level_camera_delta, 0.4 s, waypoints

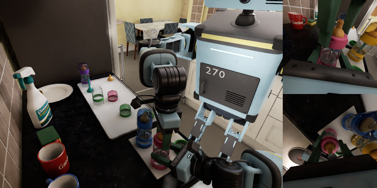R 71 392 376, 0 100 0, -17 0 99, 56. L 69 450 378, -74 26 62, 64 0 77, 56. Base. Camera 516, 0 52 86, 100 -1 0

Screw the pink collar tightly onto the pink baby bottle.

R499501500501597500494 L500500500500500500495
